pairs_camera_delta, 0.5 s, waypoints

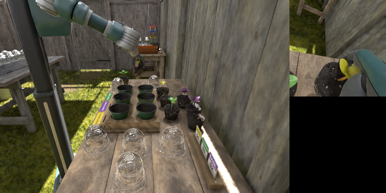R -61 -217 1256, 0 90 45, 46 -39 79, 69, tips 16 5 125, 21 90 125, 4 89 125, -12 84 121, -28 86 109. Base. Camera 470, -1 -90 -43

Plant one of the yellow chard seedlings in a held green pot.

position x=-15 y=+31 z=-127 rotation rx=-0.5 ry=+5.6 rz=+2.9 grip=-14 thumb thumb_x=+0 thumb_y=+5 thumb_z=+0 index index_x=+0 index_y=-5 index_z=+0 middle middle_x=+0 middle_y=+0 middle_z=+0 ring ring_x=+0 ring_y=+1 ring_z=+0 little little_x=+0 little_y=+1 little_z=+0 | base forward=+0 left=+0 turn_left=+0.0
